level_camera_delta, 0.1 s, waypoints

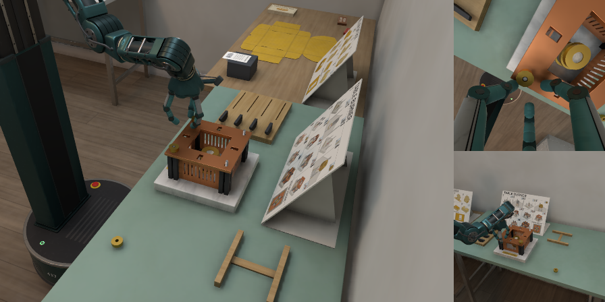R -83 626 935, 0 100 0, -30 0 -95, 42, tips 0 -30 153, 26 15 152, -25 14 152. Base. Camera 768, 3 62 78, 100 -5 0

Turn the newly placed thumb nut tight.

R531500486500500500499t500501500i500500500m501500500 B500500500
